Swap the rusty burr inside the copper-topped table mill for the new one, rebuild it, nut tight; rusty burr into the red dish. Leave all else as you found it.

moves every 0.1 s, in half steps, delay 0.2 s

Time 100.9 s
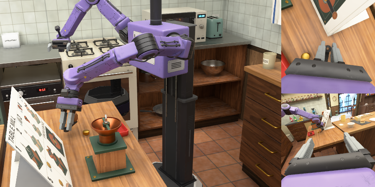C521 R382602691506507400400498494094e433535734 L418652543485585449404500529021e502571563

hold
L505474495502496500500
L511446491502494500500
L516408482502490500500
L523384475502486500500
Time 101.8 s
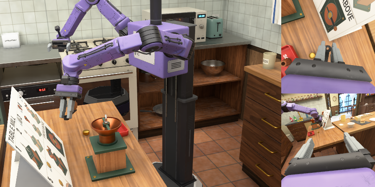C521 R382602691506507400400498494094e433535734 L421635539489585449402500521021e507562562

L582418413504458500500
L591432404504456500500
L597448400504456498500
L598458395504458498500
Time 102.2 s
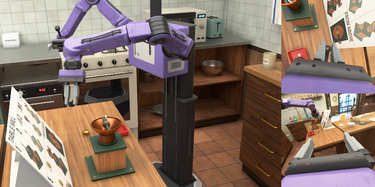C521 R382602691506507400400498494094e433535734 L432617528498586449400499503021e515555561

L600468393504464500500
L600478393502472500500
L600488393502480500500
L596496396500486500500
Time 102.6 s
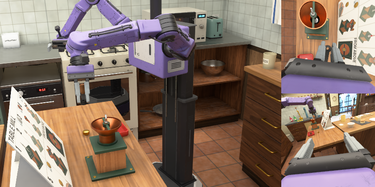C521 R382602691506507400400498494094e433535734 L447609512510587452402500479021e523553558

L582500411
L562500430500496498500
L537500459500498498500
hold
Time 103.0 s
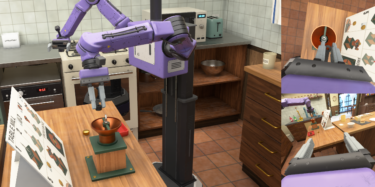C521 R382602691506507400400498494094e433535734 L463608494514588454405500470021e532555554

L505500495
hold
hold
hold
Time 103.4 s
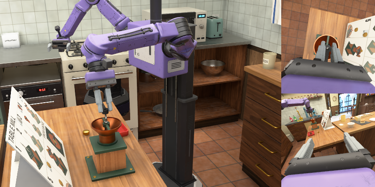C521 R382602691506507400400498494094e433535734 L468608489515587454405500469021e534555553

L500504500
L500510502
L500516502
L500522502
L502524500
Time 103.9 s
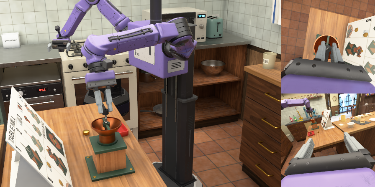C521 R382602691506507400400498494094e433535734 L468610489515587454405501469021e534556553

L502526500
L500524500
L500524500
hold
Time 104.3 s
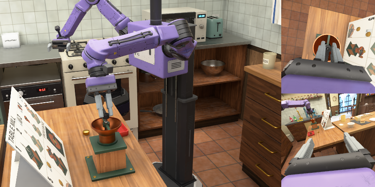C521 R382602691506507400400498494094e433535734 L468613489515587454405500469021e534557552

L500508500
hold
hold
L500500500500500500516
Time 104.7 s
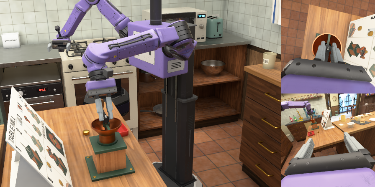C521 R382602691506507400400498494094e433535734 L468616489515587454405500469021e534558552

hold
hold
hold
L500486502500498502500
L500460502500496502500
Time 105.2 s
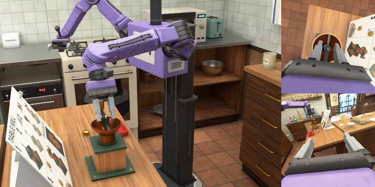C521 R382602691506507400400498494094e433535734 L468616489515587454405500469037e534558552

L499428506503488506509
L496402515507476509500
L483404540510466513500
L463434577512462515500
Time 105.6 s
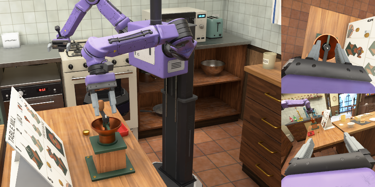C521 R382602691506507400400498494094e433535734 L468609490515588455406499466046e534556553

L447468607512462515500
L439494624512462513500
L438506633514462512500
L436510635514462512500
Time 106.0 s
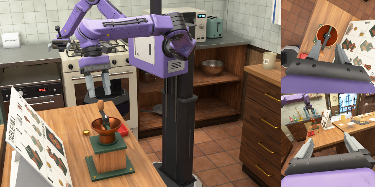C521 R382602691506507400400498494094e433535734 L462598502516592464416494447046e529551557

L436512637514462512500
L434514635512462515500
L435526631512460515500
L440544622514458516500
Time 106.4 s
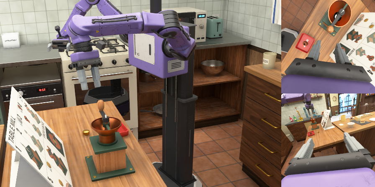C521 R382602691506507400400498494094e433535734 L451600524516595474430493429046e524549560

L448570605516456516500
L460596583516456516500
L471618558514456516500
L482634534514458516500
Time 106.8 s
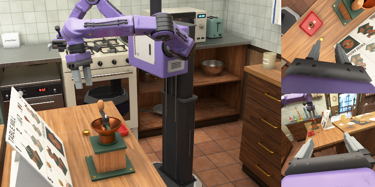C521 R382602691506507400400498494094e433535734 L441607544512598484449493414046e519552561

L490642517514460516500e510572465
L495646509512462517500
L499634504512466515500
L499612504510472513500
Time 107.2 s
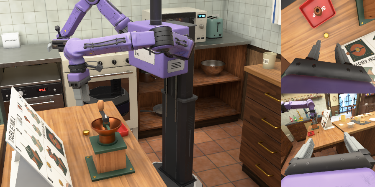C521 R382602691506507400400498494094e433535734 L438631550506600495474497403046e518565554

L500578500507480509500
L500544500
hold
hold
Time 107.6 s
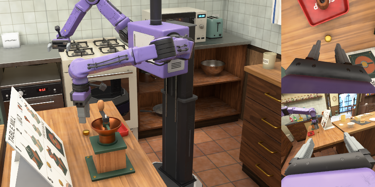C521 R382602691506507400400498494094e433535734 L438646550501600500487500401046e519572552

hold
L500500500
L500504500500500500496
L500520500
L500538500
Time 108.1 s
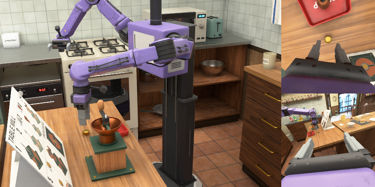C521 R382602691506507400400498494094e433535734 L438647550500600500488500401046e520574551

L500552500
L502558500
L502554500
L502548500
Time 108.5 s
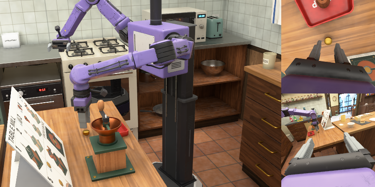C521 R382602691506507400400498494094e433535734 L438653550500600500488500401042e519577551

L500530500
L500516500
hold
L500502500500500500460
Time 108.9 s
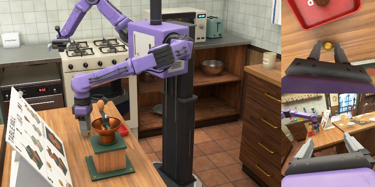C521 R382602691506507400400498494094e433535734 L438660550500600500488500401042e518580551

L500500500500500500460
L500500500500500500460
hold
hold
hold
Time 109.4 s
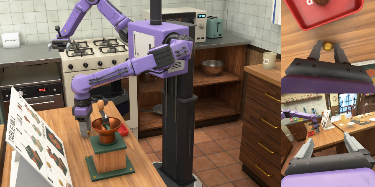C521 R382602691506507400400498494094e433535734 L438661550500600500488500401042e518580551

L500500500500500500472
hold
L500496500
L500484500
L500470500
L500460500
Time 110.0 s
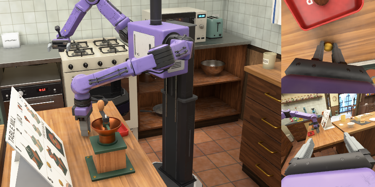C521 R382602691506507400400498494094e433535734 L438661550500600500488500401028e518580551

L500456500
L502468500
hold
hold
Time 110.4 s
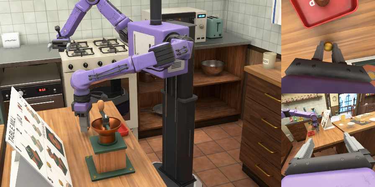C521 R382602691506507400400498494094e433535734 L438655550500600500488500401028e519577551

hold
hold
L500474502500494500500
L500444502500486500500
L500406500500478500500
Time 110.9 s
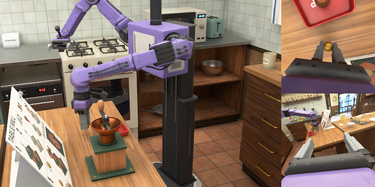C521 R382602691506507400400498494094e433535734 L438653550500600500488500401028e519576551

L500382500500474500500
L500366500500470500500
L500358500500468500500
L500356500500466498500
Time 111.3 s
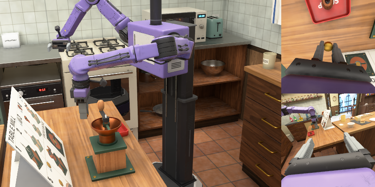C521 R382602691506507400400498494094e433535734 L438638550500600500500500400028e521571552

L503356494500466498500
L513364476500462500500
L525376455500460500500
L539402425500458500500
